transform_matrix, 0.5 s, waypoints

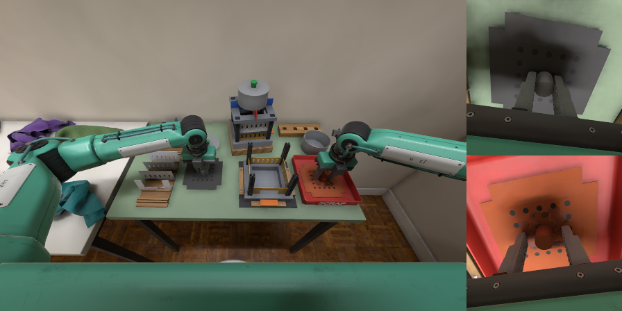R 481 -343 27, 0 0 -100, -1 -100 0, 48. L 515 117 24, 1 0 -100, -1 -100 0, 23. Base. Head 0 50. Camera 132 -1 575, 64 0 -77, 0 -100 0
right matrix: 1.000 -0.012 0.000 0.481 -0.012 -1.000 -0.002 -0.343 0.000 0.002 -1.000 0.027; gripper: 0.048
left matrix: 1.000 -0.014 0.010 0.515 -0.014 -1.000 0.003 0.117 0.010 -0.003 -1.000 0.024; gripper: 0.023
base: 0.000 0.000 0.000
head: -0.001 0.874

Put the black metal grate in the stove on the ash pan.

right matrix: 1.000 -0.012 0.002 0.508 -0.012 -1.000 0.000 -0.354 0.002 0.000 -1.000 0.113; gripper: 0.030
left matrix: 1.000 -0.013 0.004 0.509 -0.013 -1.000 0.003 0.090 0.004 -0.003 -1.000 0.131; gripper: 0.000
